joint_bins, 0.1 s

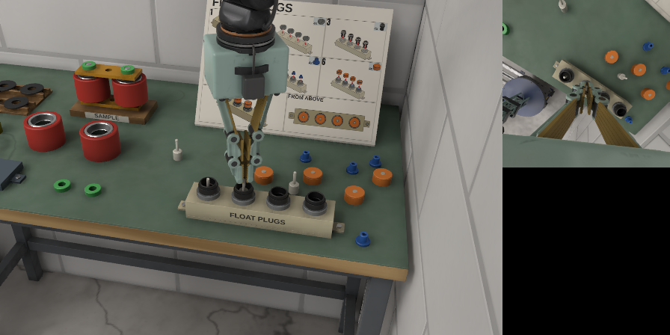R joints 32 42 100 0 39 -57, 700 -425 102, -1 0 -100, 42 -91 -1, 4. Torso joints 163. Base. Camera -65 -571 661, 80 14 -58, 18 -98 2

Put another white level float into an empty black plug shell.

128 128 128 128 127 128 0 128 128 128 128
